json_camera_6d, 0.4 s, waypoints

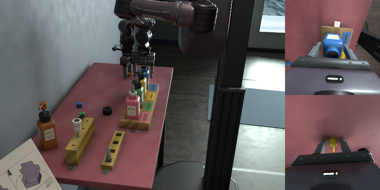R -87 -122 1907, -1 89 45, 39 -41 82, 49. L 4 -102 1675, -1 89 45, 99 8 -13, 75. Base. Camera 762, 1 -89 -45
{"right": {"position": [-0.087, -0.122, 1.907], "rotation": [-0.921, -0.185, 0.343, 0.390, -0.412, 0.823], "gripper": 0.049}, "left": {"position": [0.004, -0.102, 1.675], "rotation": [0.150, -0.446, 0.883, 0.989, 0.078, -0.129], "gripper": 0.075}, "base": [0.000, 0.000, 0.000]}

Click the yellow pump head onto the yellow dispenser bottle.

{"right": {"position": [-0.086, -0.123, 1.907], "rotation": [-0.921, -0.185, 0.344, 0.390, -0.412, 0.824], "gripper": 0.014}, "left": {"position": [0.004, -0.103, 1.674], "rotation": [0.150, -0.446, 0.882, 0.989, 0.079, -0.128], "gripper": 0.075}, "base": [0.000, 0.000, 0.000]}
